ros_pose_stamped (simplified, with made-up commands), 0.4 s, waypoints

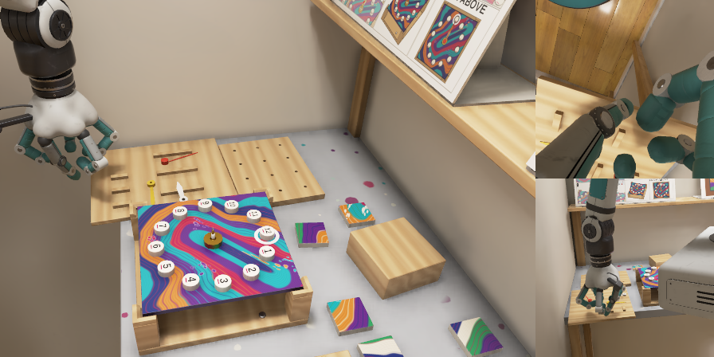R 428 1 46, -1 0 -100, 100 9 -1, 20, tips 0 0 147, 26 -8 109, 16 22 108, -16 22 108, -26 -9 109. Base. Camera -54 -497 510, 77 25 -59, 35 -94 5
pose: {position: {x: 0.4278, y: 0.0013, z: 0.0464}, orientation: {x: -0.675, y: -0.737, z: 0.003, w: 0.000}}
gripper: {position: 0.0205}
thumb: {thumb_x: 0.0000, thumb_y: -0.0002, thumb_z: 0.1468}
index: {index_x: 0.0259, index_y: -0.0081, index_z: 0.1085}
middle: {middle_x: 0.0160, middle_y: 0.0221, middle_z: 0.1083}
ring: {ring_x: -0.0161, ring_y: 0.0219, ring_z: 0.1083}
little: {little_x: -0.0259, little_y: -0.0085, little_z: 0.1085}
base: {forward: 0.0000, left: 0.0000, turn_left: 0.000}

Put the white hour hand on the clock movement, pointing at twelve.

pose: {position: {x: 0.4286, y: 0.0006, z: 0.0411}, orientation: {x: -0.676, y: -0.737, z: 0.001, w: 0.000}}
gripper: {position: 0.0207}
thumb: {thumb_x: 0.0000, thumb_y: -0.0010, thumb_z: 0.1473}
index: {index_x: 0.0257, index_y: -0.0079, index_z: 0.1086}
middle: {middle_x: 0.0155, middle_y: 0.0215, middle_z: 0.1080}
ring: {ring_x: -0.0159, ring_y: 0.0222, ring_z: 0.1087}
little: {little_x: -0.0260, little_y: -0.0086, little_z: 0.1084}
